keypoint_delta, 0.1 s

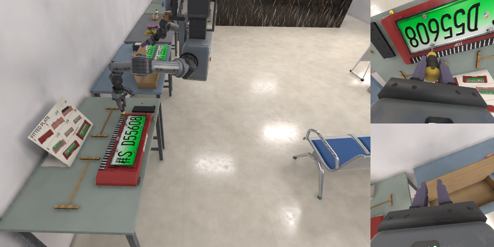R -366 694 1864, -82 53 23, 27 0 96, 26. L -425 856 1162, 0 100 0, -46 0 -89, 31. Base. Camera 1100, 1 66 76, 100 -1 0

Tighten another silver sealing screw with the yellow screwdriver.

R500500500500499500500499500 L500503500504499508496499492 B500500500
